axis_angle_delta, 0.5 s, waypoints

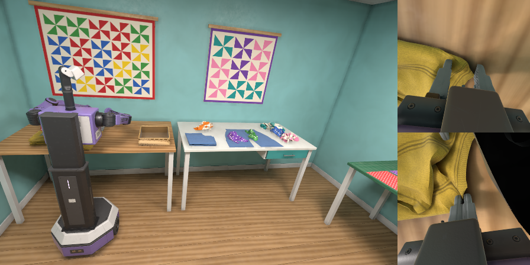R 584 -22 21, -6 40 -91, 100 2 -5, 4. L 597 99 21, -5 0 -100, 100 1 -5, 41. Base. Camera -1407 -675 881, 90 -17 -39, -15 -98 9

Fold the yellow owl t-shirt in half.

right position: 0.0 0.0 0.0; gripper: 0.6
left position: 0.0 0.0 -0.4
base: 0.0 0.0 0.0
